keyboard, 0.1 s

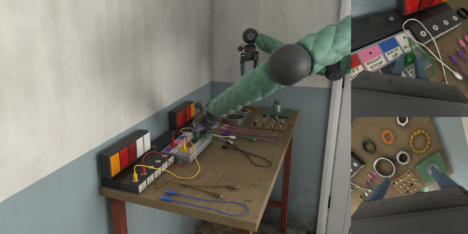R 418 349 1950, 0 100 0, 74 0 67, 110. L 91 548 1487, -27 71 65, 92 0 39, 28. Camera 604, -1 30 96, 100 3 0

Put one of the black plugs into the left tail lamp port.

L> d4 r19 s9 e1
